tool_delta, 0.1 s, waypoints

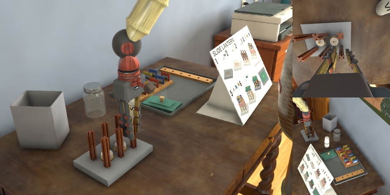R -61 533 835, 0 100 0, 63 0 78, 32. Base. Camera 629, -1 45 89, 100 3 0

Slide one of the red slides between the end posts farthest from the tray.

R501501454499500500500 B500499500
